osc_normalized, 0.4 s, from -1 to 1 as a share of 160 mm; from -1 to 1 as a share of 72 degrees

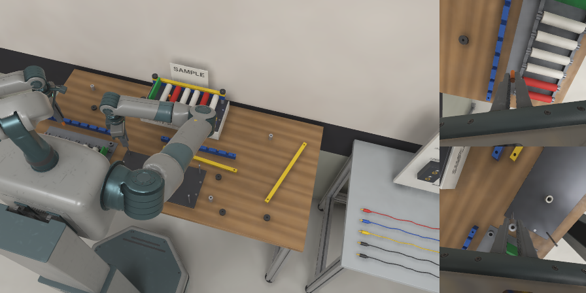R 429 69 921, -1 0 -100, -92 -39 0, 17. L 452 384 936, 0 0 -100, -92 -39 0, 11. Base. Camera -246 -531 2235, 50 14 -86, 28 -96 1

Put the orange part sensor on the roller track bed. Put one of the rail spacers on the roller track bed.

[0.003, 0.003, -0.191, -0.005, -0.003, 0.000, 1.00, 0.000, 0.000, 0.000, 0.000, 0.000, 0.000, 1.00, 0.000, 0.000, 0.000]
